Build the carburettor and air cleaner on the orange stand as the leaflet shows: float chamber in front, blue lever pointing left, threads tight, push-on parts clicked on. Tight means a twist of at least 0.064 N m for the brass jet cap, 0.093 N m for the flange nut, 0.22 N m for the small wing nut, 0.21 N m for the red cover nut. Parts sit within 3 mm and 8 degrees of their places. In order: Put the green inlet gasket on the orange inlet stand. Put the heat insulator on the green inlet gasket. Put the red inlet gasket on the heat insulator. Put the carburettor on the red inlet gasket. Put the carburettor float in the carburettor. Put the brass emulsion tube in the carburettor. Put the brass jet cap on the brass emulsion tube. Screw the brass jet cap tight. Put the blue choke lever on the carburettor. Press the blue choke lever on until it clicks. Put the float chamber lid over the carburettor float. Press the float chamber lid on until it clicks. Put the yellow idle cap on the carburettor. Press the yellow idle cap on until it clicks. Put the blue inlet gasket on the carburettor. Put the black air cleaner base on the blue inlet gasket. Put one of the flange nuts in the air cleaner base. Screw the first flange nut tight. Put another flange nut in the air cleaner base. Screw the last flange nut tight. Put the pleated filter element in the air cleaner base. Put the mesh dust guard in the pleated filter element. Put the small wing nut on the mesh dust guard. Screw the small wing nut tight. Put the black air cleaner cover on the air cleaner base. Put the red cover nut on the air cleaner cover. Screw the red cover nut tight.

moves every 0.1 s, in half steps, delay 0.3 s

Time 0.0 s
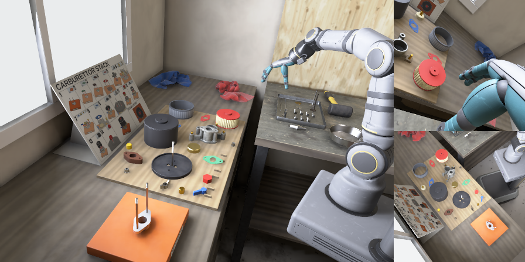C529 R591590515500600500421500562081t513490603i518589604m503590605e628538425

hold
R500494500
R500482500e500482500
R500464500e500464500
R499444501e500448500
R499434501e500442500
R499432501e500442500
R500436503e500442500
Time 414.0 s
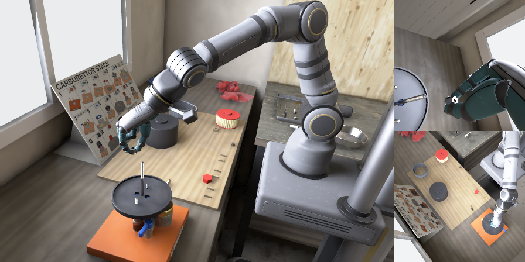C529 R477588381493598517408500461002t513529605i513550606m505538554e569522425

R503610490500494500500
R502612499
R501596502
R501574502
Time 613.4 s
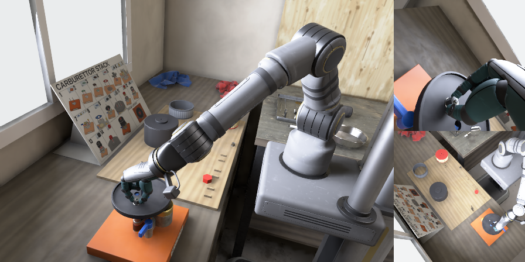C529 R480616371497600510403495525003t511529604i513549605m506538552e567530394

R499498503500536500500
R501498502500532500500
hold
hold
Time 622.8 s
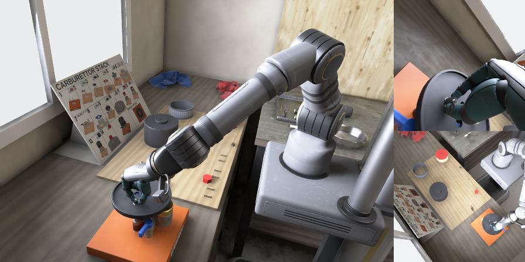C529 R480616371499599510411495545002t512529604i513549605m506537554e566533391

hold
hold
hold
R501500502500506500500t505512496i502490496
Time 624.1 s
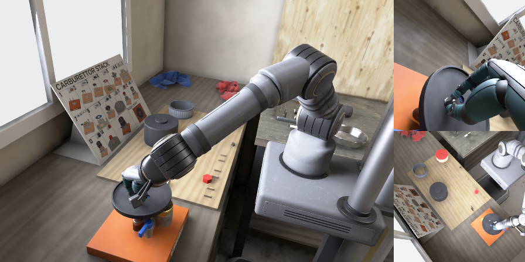C529 R480616371502599510429494570002t510529604i514549605m506538553e562540386

Rt508515495i501488496
Rt508516494i501487495
hold
Ri502487495
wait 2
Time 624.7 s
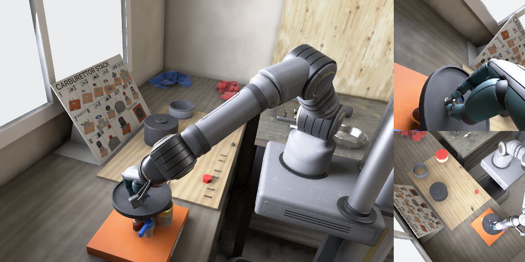C529 R480616371502599510429494571002t511529604i513549605m506538553e562540386

R501498502498508501500t509517493i503486494
R501498502498514501500i503485494
R499500503500518500500
R499500503500516500500t509517493
R499500503500512500500
hold
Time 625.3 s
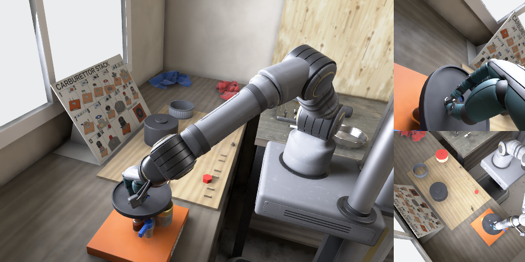C529 R480616371502600510431495572002t511529604i515549605m506538553e562540386

hold
hold
Rt510519493i501483493
Rt510520492i501483492
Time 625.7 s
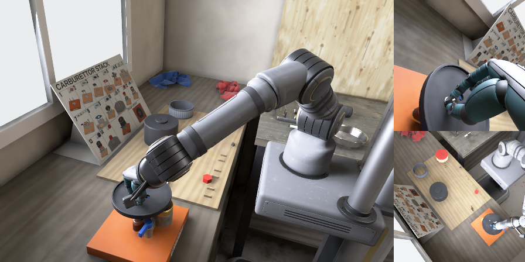C529 R480616371503599510436494577002t511529604i515549605m506538553e561542385

hold
Rt510520491i503484493
hold
hold
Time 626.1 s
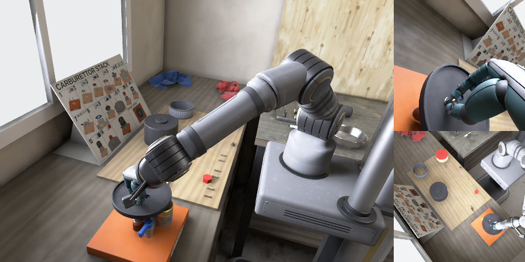C529 R480616371503600510437494577002t512529604i513549605m506538553e561542385

Rt505510497i500491497
Rt499500500i499500500
Rt499499500i499501500
Rt500498500
Rt501498500i500502500
Rt501498500
Rt501498500i500502500
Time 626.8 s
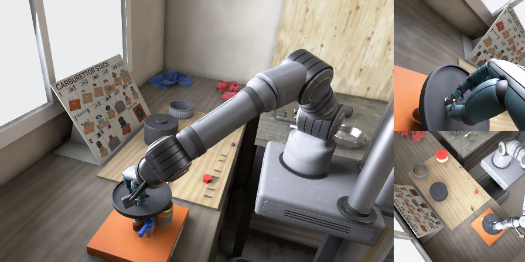C529 R480616371503600510437495577005t511527604i514551605m506538553e560542385

Rt501498500m500500501
Ri499501500m500499505
Ri499501500m500498506
Ri499501500m500499506
Rm499500505
Ri500501500m500500502
Rm500500502
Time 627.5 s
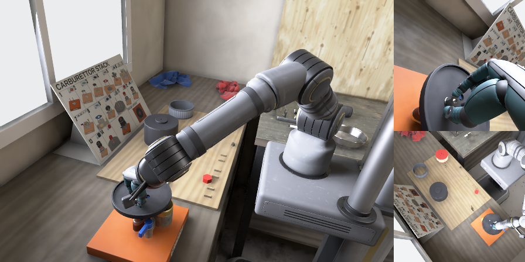C529 R480616371503600510437495577008t512524604i513554605m506536557e560542385

hold
R501498502500492500500
R501498502500478500500m500501501
R501498502500466500500
R501498502500456500500
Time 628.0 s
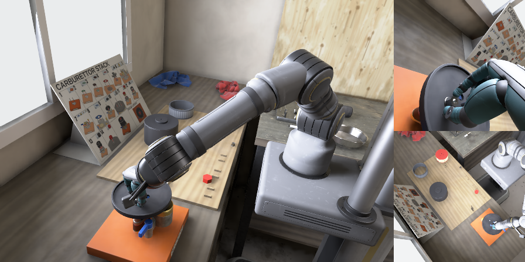C529 R480616371503600510437495577009t512524604i513555605m506536561e560542385

R501498502500452500500
R501498502500450500500
R501500502500458500500
hold
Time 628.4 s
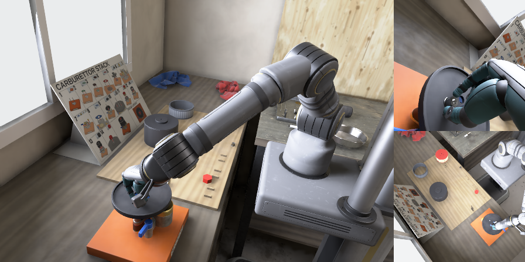C529 R480616371502599510427494568009t512524604i513555605m506537562e563539387

R501500502
hold
hold
hold
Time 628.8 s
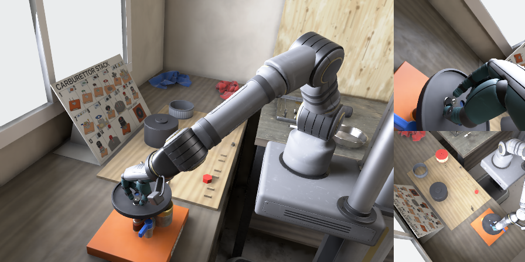C529 R480616371499599510413494549009t512524604i513555605m506537562e565534390

Rt500504500i500496500
hold
Ri500496500
Rt500503500i500496500
Rt500499500i500499500
Rt501504499i501496498m500500499
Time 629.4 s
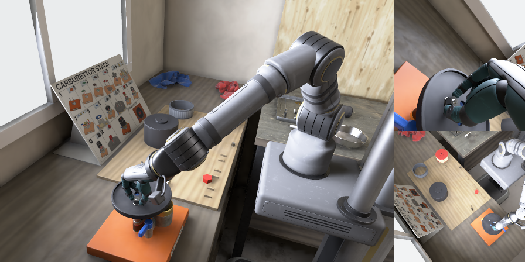C529 R480616371499599510412494548006t512527604i513553605m506537562e565534390

Rt501507498i501493497m500500497
hold
Rm500500497
Rm500500497
hold
Rm500500497
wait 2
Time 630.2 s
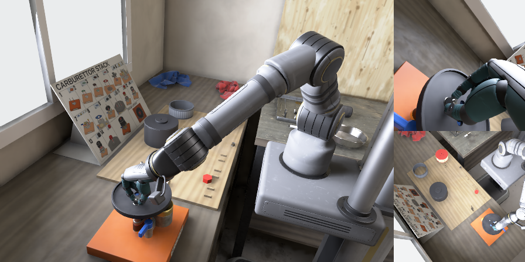C529 R480616371499599510412494548003t513528604i513550605m506537558e565534390

R499498503500512500500t501510497i502491497m500500498
R499498503500524500500t501511497i502490497m500500498
R498498501500536500500m500500498
R498498501500540500500m500501498
R498500501500540500500
R499500503498538501500
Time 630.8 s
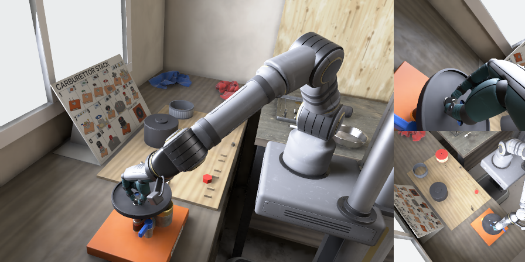C529 R480616371500599510415494552002t513529604i514549605m506537554e565535390

R501500502500528500500
Rt504511496
hold
R501498502
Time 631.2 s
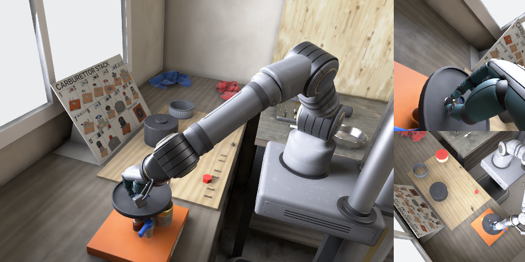C529 R480616371502599510427494568002t511529604i514549605m506538553e562539387

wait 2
R499498503498506501500t505513495i501487495
R499498503498512501500t506514495
Rt506515495i502486495
R501498502500508500500
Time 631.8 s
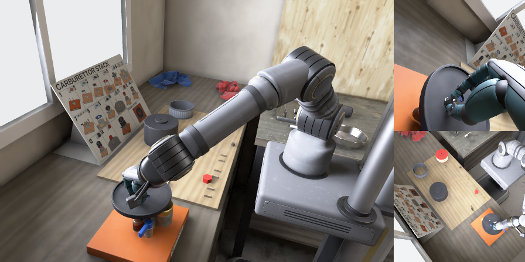C529 R480616371503599510432494573002t511529604i514549605m506538553e561541386

hold
hold
hold
Rt507517494i501484494
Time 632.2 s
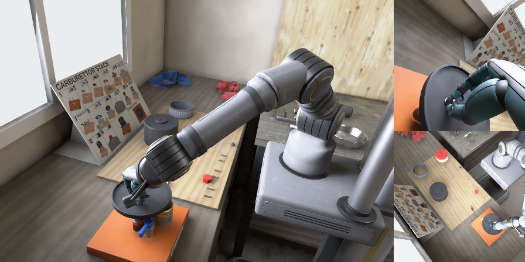C529 R480616371503600509436495577002t511529604i514549605m506538553e561542385

Rt508518493i502483493
Rt508519493
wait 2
Ri499482491
hold
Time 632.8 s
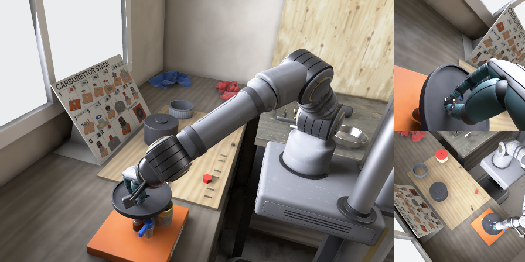C529 R480616371503599510436494577001t511529604i516549605m506538553e561542385

Rt508519492
hold
hold
R499500503
Rt509519492i498482491
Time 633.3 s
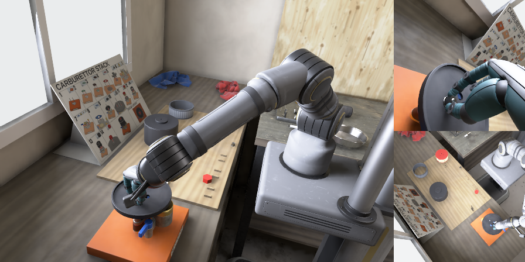C529 R480616371503599510437494577001t512530604i519548605m506538553e561542385

hold
Rt509519492i499482492
Ri503485494
hold
Ri501483493
Rt507518493i501484493
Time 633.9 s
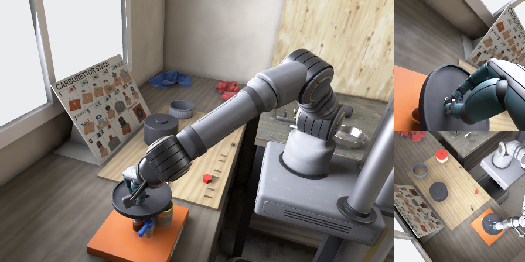C529 R480616371503599510436494577002t513529604i514549605m506538552e561542385

Rt503508497i499493497
Rt499500500i498500500
Rt500499500i500501500
Rt501498500i500502500
